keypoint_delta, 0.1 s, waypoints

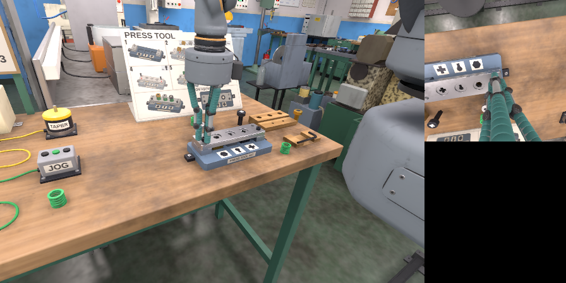R -2 266 487, -1 100 0, -43 -1 -90, 12. Camera 335, 3 50 87, 100 -7 0

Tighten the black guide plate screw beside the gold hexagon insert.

R500499499513500502487500502
